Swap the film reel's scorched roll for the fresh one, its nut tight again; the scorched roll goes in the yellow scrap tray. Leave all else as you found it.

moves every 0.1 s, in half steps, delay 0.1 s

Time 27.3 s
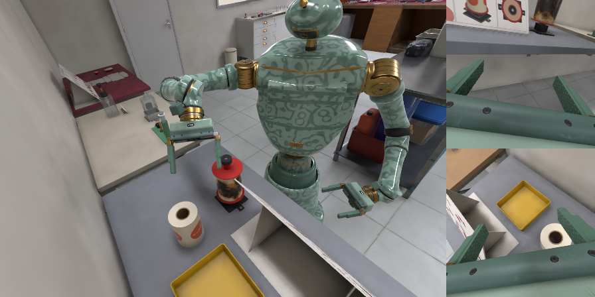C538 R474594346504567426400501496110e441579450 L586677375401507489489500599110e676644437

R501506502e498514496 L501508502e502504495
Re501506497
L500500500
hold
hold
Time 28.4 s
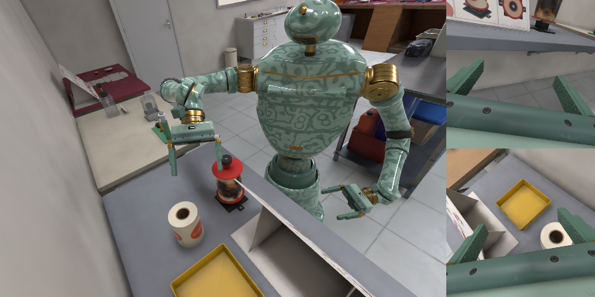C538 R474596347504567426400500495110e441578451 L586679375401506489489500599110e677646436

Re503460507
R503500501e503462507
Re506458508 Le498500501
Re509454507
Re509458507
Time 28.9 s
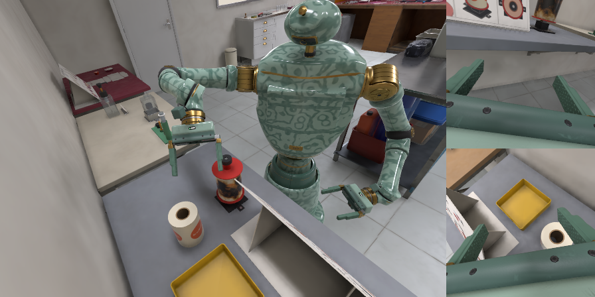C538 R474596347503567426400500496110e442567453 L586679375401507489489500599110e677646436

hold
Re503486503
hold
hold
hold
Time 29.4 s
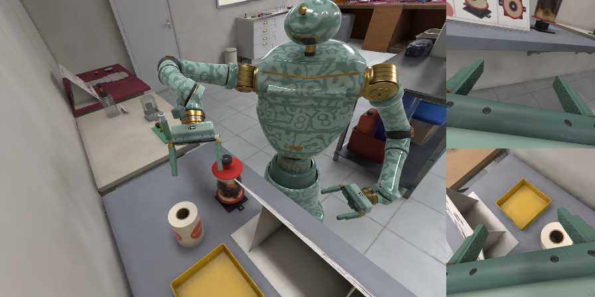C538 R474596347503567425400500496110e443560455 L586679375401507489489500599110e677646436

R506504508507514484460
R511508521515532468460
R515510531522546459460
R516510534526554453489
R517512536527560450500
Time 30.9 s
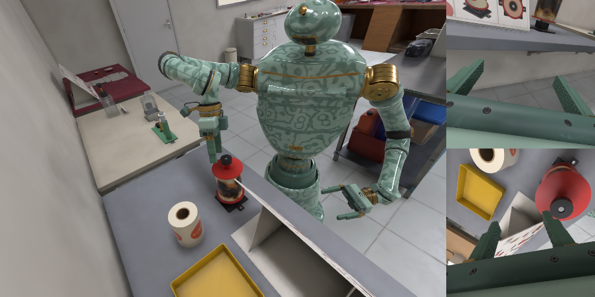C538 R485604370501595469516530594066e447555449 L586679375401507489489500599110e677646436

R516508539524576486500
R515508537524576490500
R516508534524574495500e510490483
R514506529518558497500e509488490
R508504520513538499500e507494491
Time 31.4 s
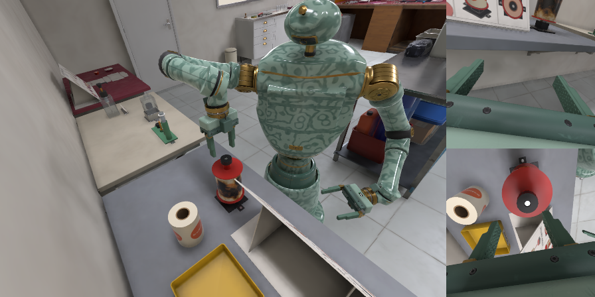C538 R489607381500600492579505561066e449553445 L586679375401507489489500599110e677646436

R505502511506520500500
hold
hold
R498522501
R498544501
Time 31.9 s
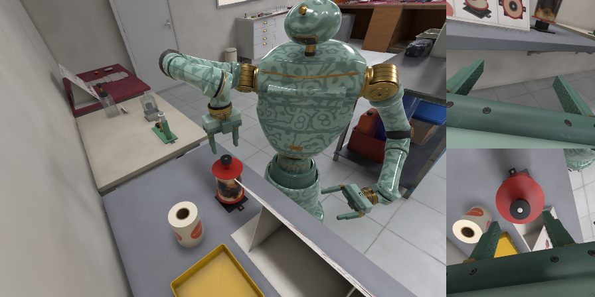C538 R491607384499600500592501539066e449552444 L586679375401507489489500599110e677646436

R498552501
R498550501
R500542500
R500530500
R501514502
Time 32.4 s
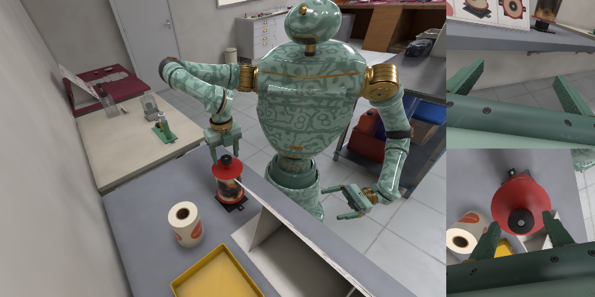C538 R491620384499600500592501539066e448559442 L586679375401507489489500599110e677646436

hold
hold
R500500500
R500500500502500499460
R500500500502500499460
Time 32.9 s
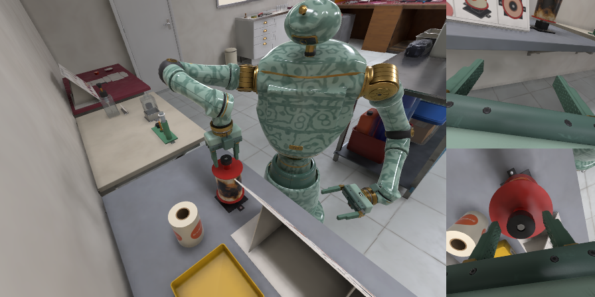C538 R491622384499600500592501539066e447560442 L586679375401507489489500599110e677646436

R501498502500500500460
R501498502498500501462
R500498500500492500500
R500498500500450500500
R500498500498406501500
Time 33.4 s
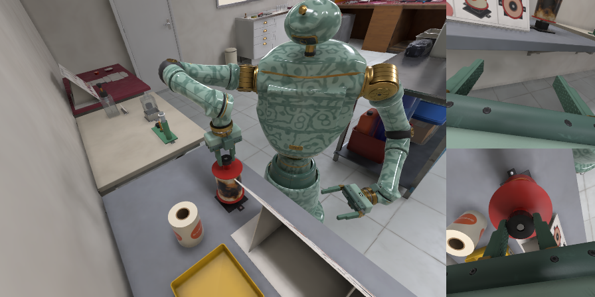C538 R491622384500600500589500546038e447560442 L586679375401507489489500599110e677646436

R500498500498386501500e503486503
R500498500500382500500
R500498500500384500500
R500498500497384499500
R500498500499384498500e503488503
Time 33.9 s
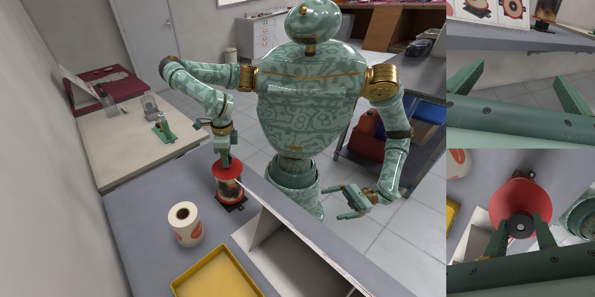C538 R491622384499600500500500600038e448557442 L586679375401507489489500599110e677646436

R500498500499384498500
R500496500497384499500
R500496500497384499500
R500496500499384498500
R500496500500384500500e504488500
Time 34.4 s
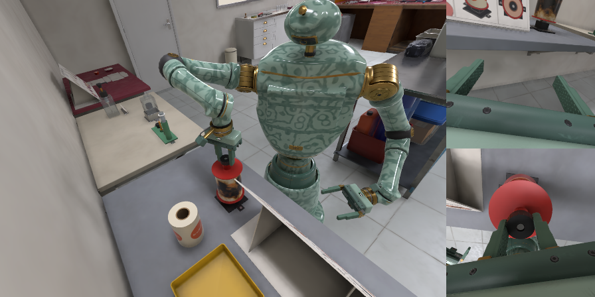C538 R490622384499600500410499544038e449555442 L586679375401507489489500599110e677646436

R503496501497384499500
R501496502499384498500
R500496500499384498500
R500496500499384498500e503490503
R503496501500384500500
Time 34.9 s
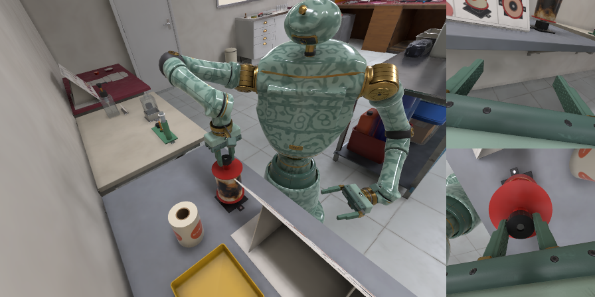C538 R490622384499600500415500447038e449554442 L586679375401507489489500599110e677646436

R503496501500384500500
R501496502500384500500
R501496502499384498500
R501494502500384500500e503490503
R501494502500384500500
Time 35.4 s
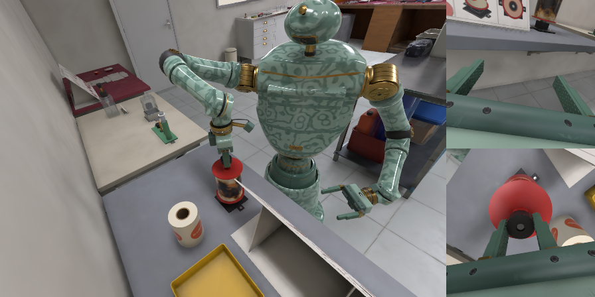C538 R490622384500600500522500402038e450552442 L585679375401507489489500599110e677646436

R500494500500384500500
R500494500500384500500
R501494502500384500500
R501494502500390500500e506488500
R501494502500434500500
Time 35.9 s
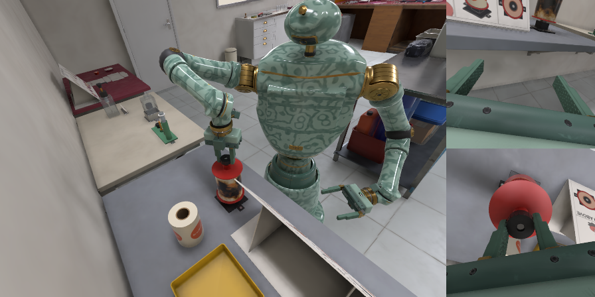C538 R490622384500600500594500466038e451551443 L586679375401507489489500599110e677646436

R501494502500480500500
hold
hold
R501494502500500500514
hold
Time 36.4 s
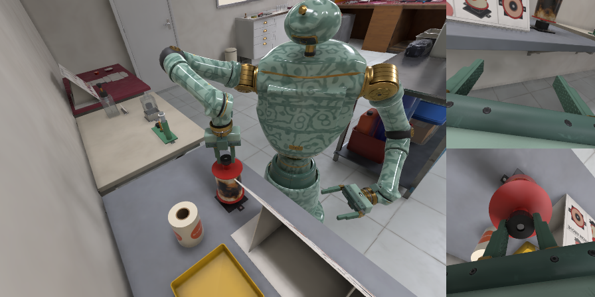C538 R490622384500600500600500495040e451550443 L586679375401507489489500599110e677646436

hold
hold
R500500500500526500500
R500500500500574500500
R501500502501606502500
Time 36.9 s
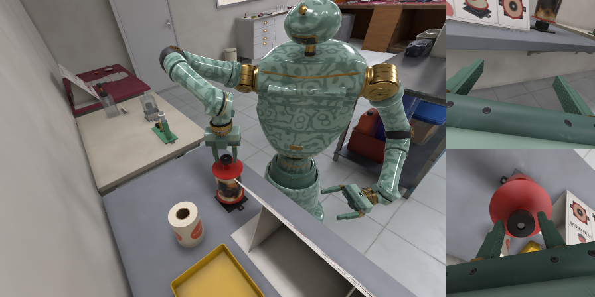C538 R491621384500600500598500479052e451550443 L586679375401507489489500599110e677646436

R501500502501614502500
R500500500500616500500
R500500500499616498500e498504501
R501500502500616500500
R501500502500616500500
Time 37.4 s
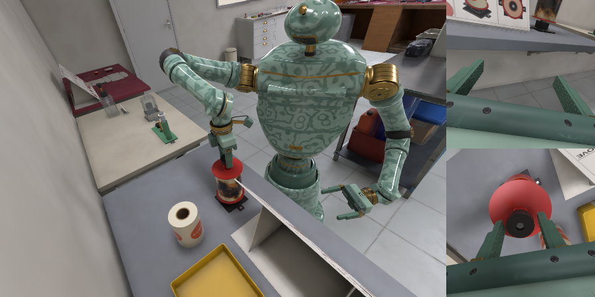C538 R490622384500600500525500403052e450551443 L586679375401507489489500599110e677646436

R500500500500616500500
R500500500500616500500e500500500
R501498502500616500500
R501498502500616500500
R500500500500614500500
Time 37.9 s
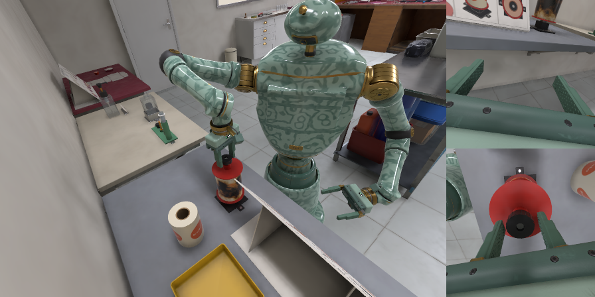C538 R491622384500600500423500436052e450552442 L586679375401506489489500599110e677646436

R500500500500614500500
R500500500500616500500e500500500
R501500502500616500500
R501498502500616500500
R500500500500616500500
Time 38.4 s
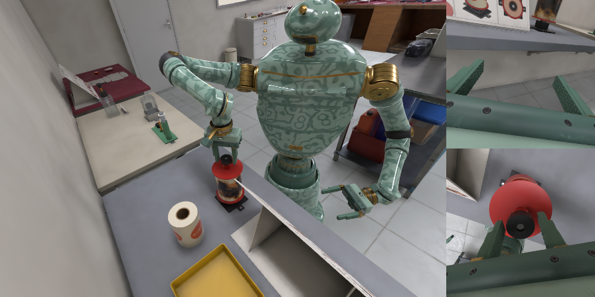C538 R491622384500600500409500541052e449554442 L586679375401507489489500599110e677646436

R500500500502616499500
R500500500502616499500
R501500502501616502500
R501500502501616502500e499504498
R500500500500616500500
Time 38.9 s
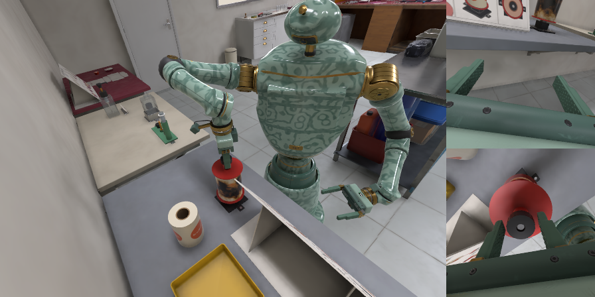C538 R491622384499600500497500600052e448557442 L586679375401507489489500599110e677646436

R500500500500616500500
R501498502500588500500
R501498502500540500500
R500500500500510500500
hold
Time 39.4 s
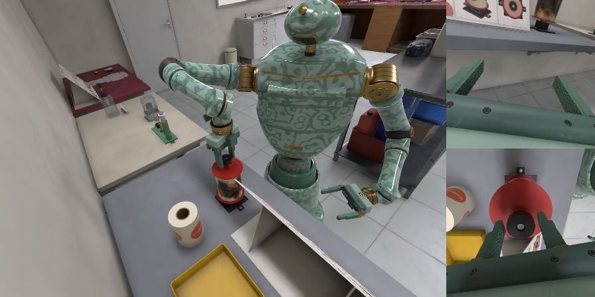C538 R491622384499600500566501575052e448559442 L586679375401507489489500599110e677646436

hold
R501498502500498500460
R501498502500500500460
R500498500500500500461
hold
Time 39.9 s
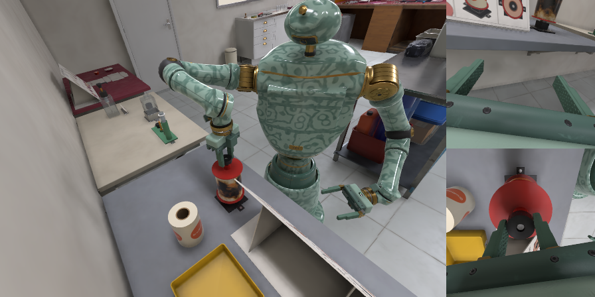C538 R491622384499600500566501575039e448559442 L586679375401507489489500599110e677646436

R500498500500472500500e503490501
R500498500500426500500
R501498502500396500500
R501498502500386500500
R500498500500384500500
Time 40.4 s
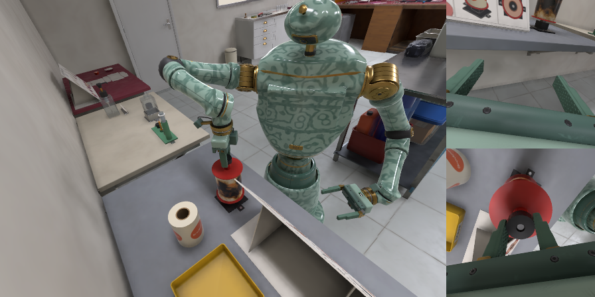C538 R491622384499600500523500597039e448557442 L586679375401507489489500599110e676646436

R500498500500384500500e505484502
R501498502500384500500
R501496502500384500500
R500496500500384500500
R500496500500384500500
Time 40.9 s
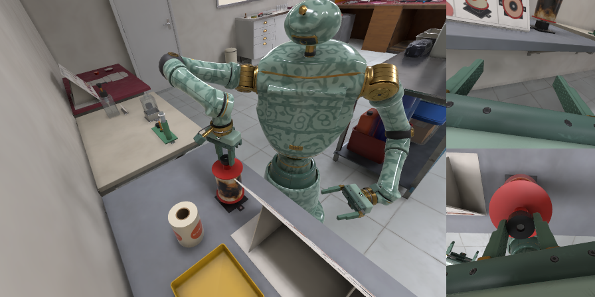C538 R491622384499600500416499554039e449555442 L586679375401507489489500599110e677646436

R501496502500384500500
R501496502499384498500e502488506
R501496502499384498500
R500496500500384500500
R500496500500384500500
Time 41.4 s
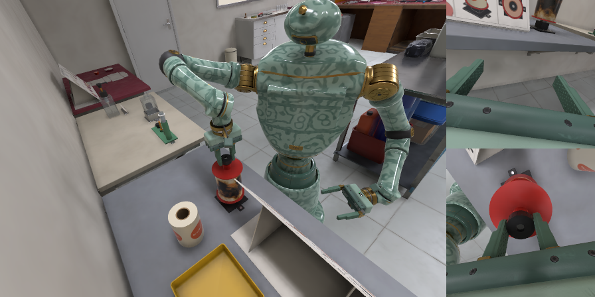C538 R491622384500600500410500457039e450553442 L586679375401507489489500599110e677646436

R501496502499384498500
R501496502499384498500e503490503
R501494502500384500500
R500494500500384500500
R500494500500384500500
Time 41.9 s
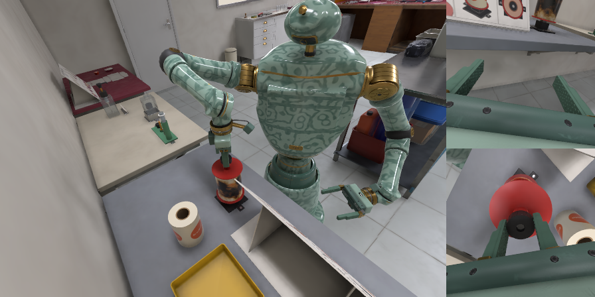C538 R491622384499600500510500401039e450551442 L586679375401507489489500599110e677646436

R501494502500384500500
R501494502500382500500
R501494502500384500500e504490500
R501494502500386500500
R501494502500410500500
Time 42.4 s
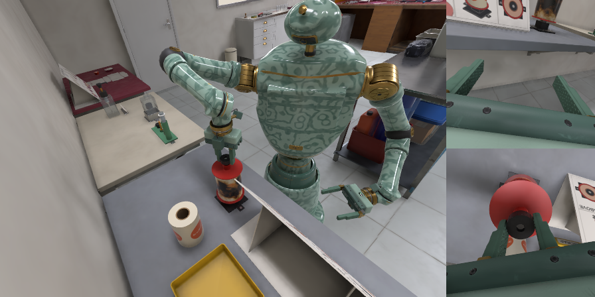C538 R490622384499600500590501456039e451550443 L586679375401507489489500599110e677646436

R500494500500458500500
hold
hold
R503494501500500500514
hold
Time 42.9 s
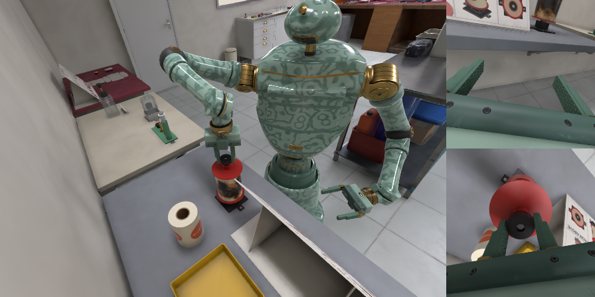C538 R490622384499600500600501495039e451550442 L586679375401507489489500599110e676646436

hold
hold
R498500501500508500500
R499500503500550500500
R501500502500594500500e499500503
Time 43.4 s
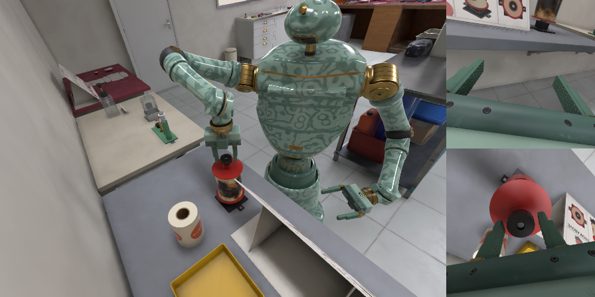C538 R491621384500600500599500487053e451550443 L586679375401507489489500599110e676646436

R500500500500612500500
R500500500500616500500
R501500502500616500500
R501500502500616500500
R501500502500616500500e500500500
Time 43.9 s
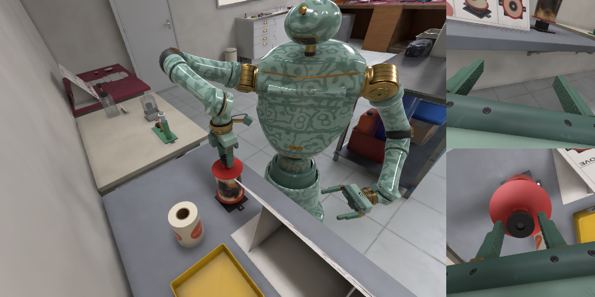C538 R491621384500600500536500407053e450551443 L586679375401507489489500599110e677646436

R500500500500616500500
R500498500500614500500
R500500500500616500500
R500500500500616500500
R501498502500616500500e498504501
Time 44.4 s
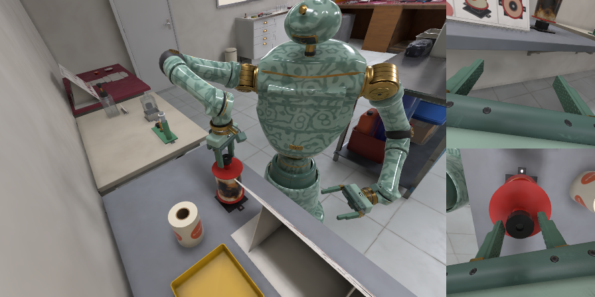C538 R491621384499600500431499427053e450552442 L586679375401507489489500599110e676646436

R501500502500616500500
R501500502500616500500
R500500500500616500500e500500500
R500498500500616500500
R500498500500616500500
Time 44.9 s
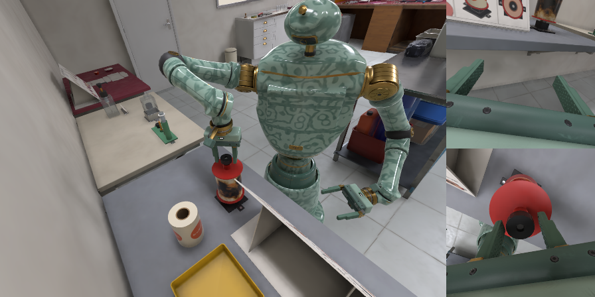C538 R491622384500600500402500520053e449554442 L586679375401507489489500599110e677646436

R501500502502614499500
R501500502502614499500
R500500500501616502500
R500500500501616502500e501500497
R501500502500616500500
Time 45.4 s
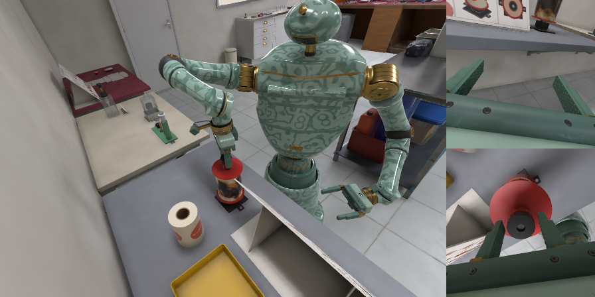C538 R491622384499600500486500599053e448556442 L586679375401507489489500599110e677646436

R501500502500616500500
R500500500500608500500
R500498500500566500500
hold
R499500503500502500500
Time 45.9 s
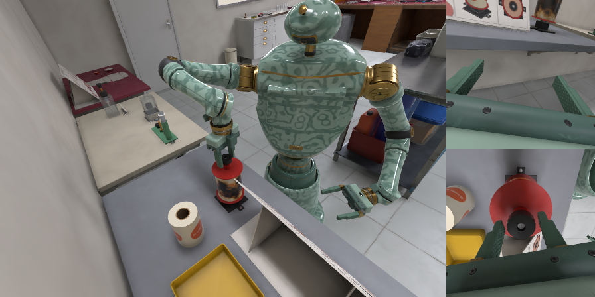C538 R491622384499600500566500575053e448558442 L586679375401507489489500599110e677646436

hold
R500500500500500500460
R502500499500500500460
R500498500500500500460
R500498500500500500490
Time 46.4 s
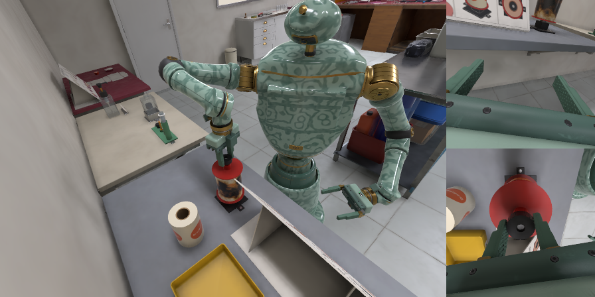C538 R491622384499600500566500575039e448558442 L586679375401507489489500599110e677646436

R500498500500490500490
R501498502500450500490
R501498502500406500500e502490504
R500498500500388500500
R500498500500386500500
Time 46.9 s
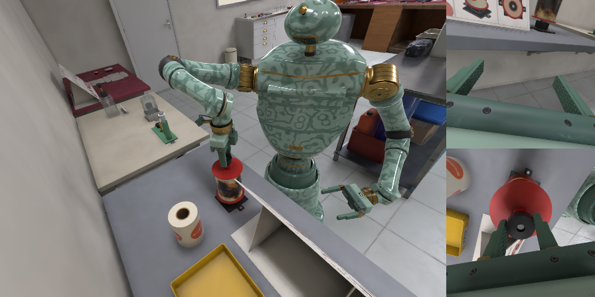C538 R490622384499600500533500594039e448557442 L586679375401507489489500599110e677646436

R501498502500384500500e504488500
R501498502500384500500
R501498502500384500500
R500496500500384500500
R500496500500384500500
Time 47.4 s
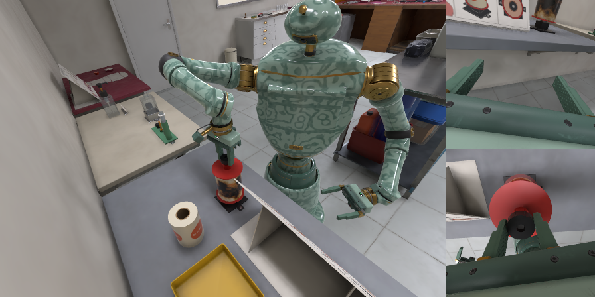C538 R491622384499600500430500571039e449555442 L586679375401507489489500599110e676646436

R501496502500384500500e504490500
R501496502500384500500
R501496502500384500500
R501496502500384500500e504490500
R501496502500384500500
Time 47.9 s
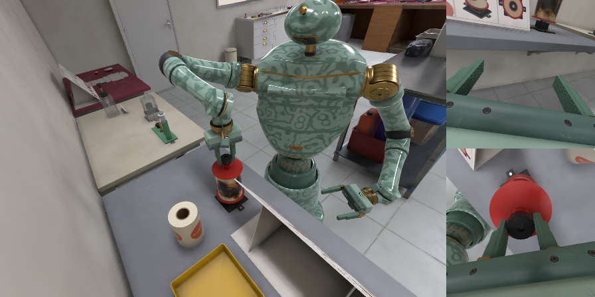C538 R491621384499600500410499457039e450553442 L586679375401507489489500599110e677646436

R500496500500384500500
R500496500500384500500
R501496502499384498500e503490503
R501496502499384498500
R500494500500384500500
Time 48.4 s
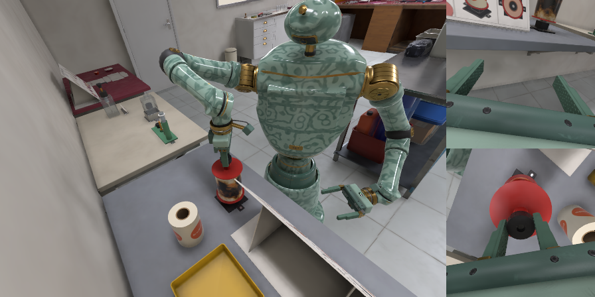C538 R491621384500600500499500400039e450551443 L586679375401507489489500599110e677646436

R500494500500384500500
R500494500500384500500
R501494502500384500500
R501494502498384501500e502490506
R501494502499392498500
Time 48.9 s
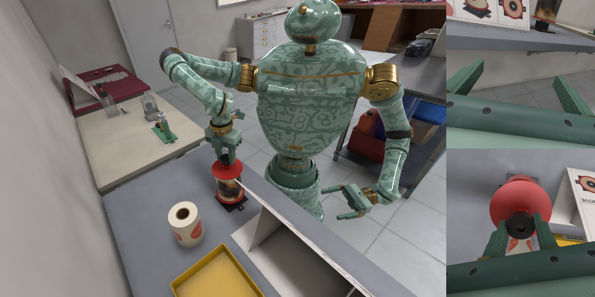C538 R490621384500600500590500456039e451551442 L585679375401507489489500599110e676646436

R500494500500432500500
hold
hold
hold
R503494501500500500513
hold
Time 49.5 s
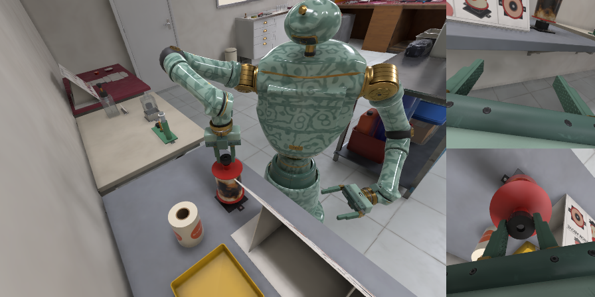C538 R490621384500600500600500495039e451550443 L586679375401507489489500599110e677646436

R501496502
hold
R498500501500526500500
R500500500500574500500
R501500502500606500500
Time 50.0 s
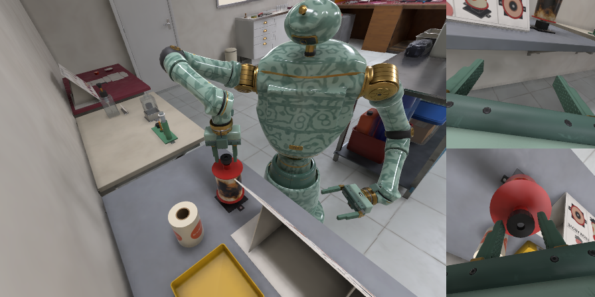C538 R491621384500600500599500487052e451550443 L586679375401507489489500599110e677646436

R501500502500616500500e500500500
R501500502500616500500
R501500502500616500500
R500500500500616500500
R500500500500616500500e501502497
